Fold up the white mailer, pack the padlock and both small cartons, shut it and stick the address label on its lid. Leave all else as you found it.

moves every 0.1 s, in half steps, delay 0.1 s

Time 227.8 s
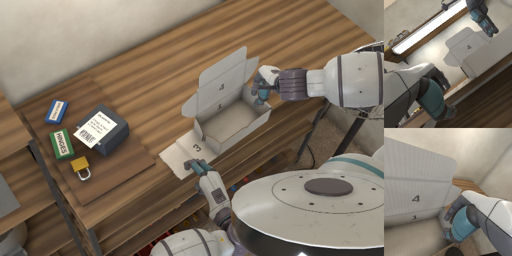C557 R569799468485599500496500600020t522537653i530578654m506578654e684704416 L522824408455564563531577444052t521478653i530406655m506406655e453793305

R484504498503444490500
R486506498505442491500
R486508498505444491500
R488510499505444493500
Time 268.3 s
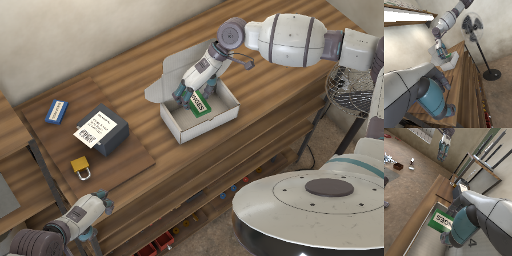C557 R520797463499600502414500449051t521525653i530596655m506598655e645720442 L456793358512597523456526414044t522474653i530410655m506409654e407716219

R509596507
R500574502
R500548500
R500530498500500500500
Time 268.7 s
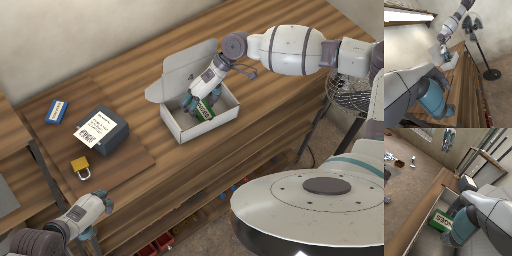C557 R525816468499600501414500450051t521525653i530596655m506598655e644726441 L456793359512597523456526414044t522474653i530410655m506409654e407716219

hold
Rt502509499i499491499
hold
hold
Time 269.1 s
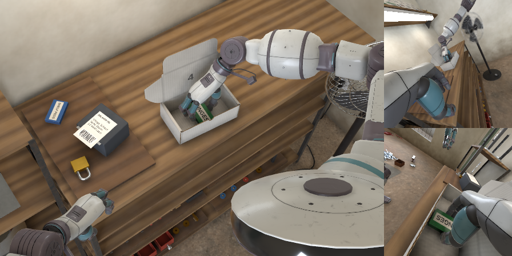C557 R525820468499600501414500450051t521525653i530596655m506598655e643727441 L456793358512597523456526414044t522474653i530410655m506409654e407716219

R500502500
R500506500
R500508500
R500508500
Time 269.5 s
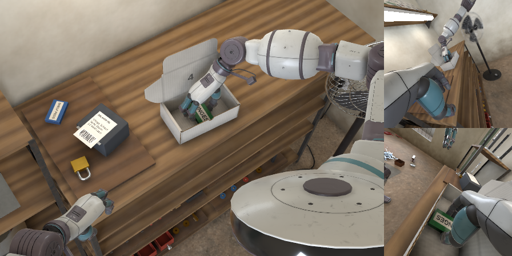C557 R525821468499600501414500450051t522525653i529596655m506598655e642728441 L456793358512597523456526414044t522474653i530410655m506409654e407716219

R500508498
R500498500
hold
R500500500
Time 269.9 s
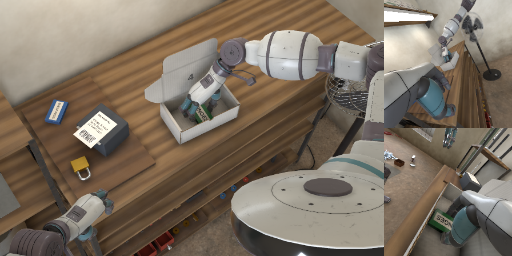C557 R525821468499600501414500450051t522525653i529596655m506597655e642728441 L456793358512597523456526414044t522474653i530410655m506409654e407716219

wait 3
Rt501508499i500493499
Rt500503500i500497500
Rt500499500i500501500
Rm500501500
